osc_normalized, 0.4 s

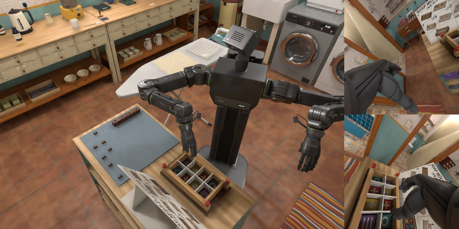R 488 -113 1045, 0 0 -100, 80 60 0, 50, tips 13 8 104, 20 70 105, 5 71 105, -8 34 56, -18 32 50. L 418 343 1117, 0 0 -100, -100 0 0, 81, tips 13 10 103, 18 -89 104, 3 -90 105, -11 -90 102, -24 -88 86. Base. Camera 1139 77 1936, -66 -29 -70, -38 93 -2

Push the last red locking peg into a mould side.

done
